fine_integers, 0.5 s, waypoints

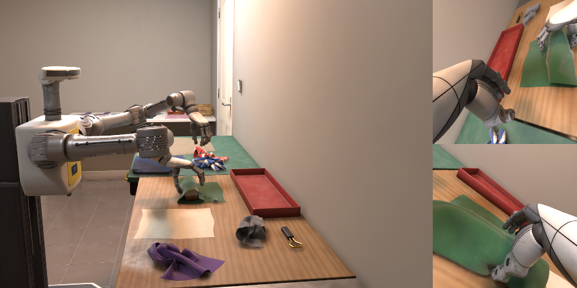R 595 -4 44, 26 0 -96, 96 2 26, 83, tips 11 2 134, 25 101 135, 7 101 136, -12 101 131. L 655 263 174, 0 0 -100, -65 76 0, 31, tips 15 -27 134, 25 -74 135, 7 -74 135, -11 -74 131. Base. Camera 522 -1627 571, 11 97 -21, 99 -11 1
59489,-405,4354,20554,20981,2709,8326,1055,152,13393,2497,10093,13494,655,10104,13572,-1184,10081,13145,65488,26313,17379,-10890,29420,16,3078,1476,-2727,13389,2496,-7425,13526,663,-7426,13540,-1108,-7404,13099,0,0,0

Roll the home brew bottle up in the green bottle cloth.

59829,-377,3601,21544,21970,898,8323,1059,82,13402,2499,10094,13493,655,10103,13575,-1178,10008,13101,65526,26319,17357,-10891,29424,22,3081,1471,-2688,13388,2495,-7408,13552,666,-7431,13537,-1106,-7409,13095,-6,-1,0
